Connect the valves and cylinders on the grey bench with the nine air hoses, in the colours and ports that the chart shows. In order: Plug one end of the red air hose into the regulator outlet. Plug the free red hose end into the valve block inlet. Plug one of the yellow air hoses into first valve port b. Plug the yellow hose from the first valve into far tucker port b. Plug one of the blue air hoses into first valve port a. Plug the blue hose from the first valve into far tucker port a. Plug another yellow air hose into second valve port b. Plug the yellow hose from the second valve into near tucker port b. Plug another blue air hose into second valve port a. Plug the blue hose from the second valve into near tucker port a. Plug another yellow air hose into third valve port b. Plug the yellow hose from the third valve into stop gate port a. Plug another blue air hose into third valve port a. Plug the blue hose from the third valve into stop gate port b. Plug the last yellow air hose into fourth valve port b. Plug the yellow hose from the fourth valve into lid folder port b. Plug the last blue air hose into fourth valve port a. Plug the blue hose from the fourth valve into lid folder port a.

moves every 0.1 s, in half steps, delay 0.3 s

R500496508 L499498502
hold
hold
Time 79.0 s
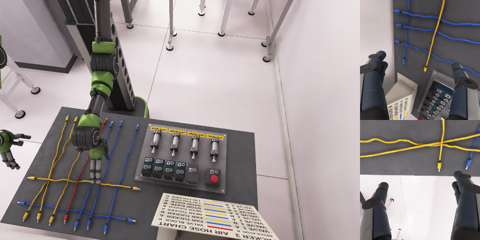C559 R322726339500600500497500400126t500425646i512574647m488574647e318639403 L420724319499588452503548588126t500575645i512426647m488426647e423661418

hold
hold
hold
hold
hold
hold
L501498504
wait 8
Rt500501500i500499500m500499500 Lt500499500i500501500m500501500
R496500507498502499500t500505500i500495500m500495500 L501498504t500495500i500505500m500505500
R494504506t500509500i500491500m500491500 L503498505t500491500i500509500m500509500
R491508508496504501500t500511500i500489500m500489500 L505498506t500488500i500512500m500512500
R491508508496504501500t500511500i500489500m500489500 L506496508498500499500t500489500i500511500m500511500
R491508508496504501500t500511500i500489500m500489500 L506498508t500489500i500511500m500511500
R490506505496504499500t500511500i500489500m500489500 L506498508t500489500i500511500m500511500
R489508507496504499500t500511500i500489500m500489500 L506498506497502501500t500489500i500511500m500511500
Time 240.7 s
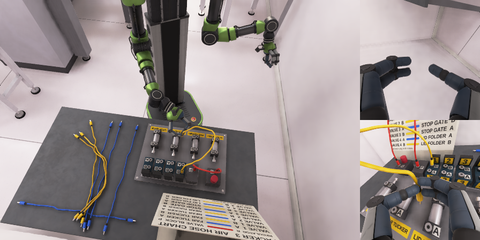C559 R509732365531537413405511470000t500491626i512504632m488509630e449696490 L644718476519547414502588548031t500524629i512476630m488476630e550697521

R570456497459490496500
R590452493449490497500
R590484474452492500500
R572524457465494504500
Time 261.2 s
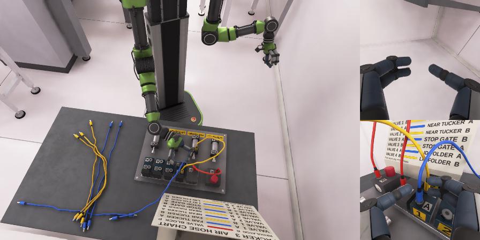C559 R511742332538510408408491461029t500476630i512522631m488522630e458693451 L644718476519547414502588548031t500524629i512476630m488476630e549697521

R492462520t500496500i500504500m500504500
R485452533t500491500i500510500m500510500
R481452547t500497500i500504500m500504500
R473460565t500491504i500510504m500510504
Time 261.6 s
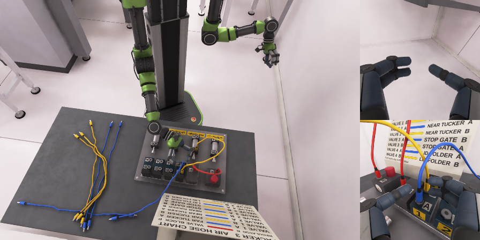C559 R511740333538511408408491461030t500476630i512523631m488523631e458694454 L644718476519547414502588548031t500524629i512476630m488476630e549697521

R466464582t500495504i500503500m500503500
R458472600t500489510i500511510m500511510
R452478613t500490512i500511513m500511513
R449488622t500493510
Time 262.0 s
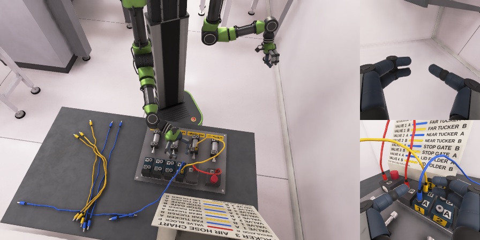C559 R507733342538511408408491461048t500467633i512532633m488532633e455697467 L644718476519547414502588548031t500524629i512476630m488476630e549697521

R449494622497498501500t500494507i500505507m500505507
R458502602491492514500
R464510575484482531500t500499500i500500501m500499500
R469516540477474547500m500499499
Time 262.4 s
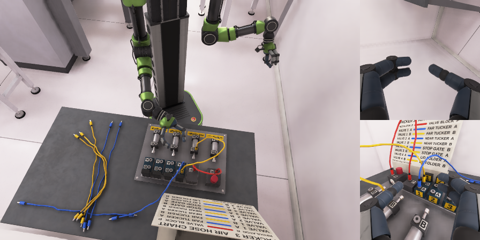C559 R499731361538511408408491461070t500457644i512544645m488544646e452697487 L644718476519547414502588548031t500524629i512476630m488476630e549697521

R467522517474468557500t500503496i500496494m500496495
R464524501475466561500t500505493i500495493m500496493
R458524495476466564500t500509488i500492488m500492488
R452520491478466564500t500509492i500495496m500495496
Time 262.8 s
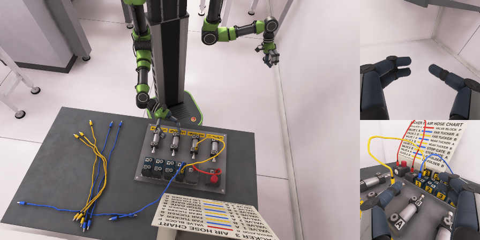C559 R494733370547510412418467453069t500456644i512543646m488542645e453696493 L644718476519547414502588548031t500524629i512476630m488476630e550697521

R444518491482466566500t500508499i500495499m500495499
R438512491484464566500t500504494i500495494m500495494
R431510493485462567500t500509495i500490493m500490493
R424506495488462565500t500507494
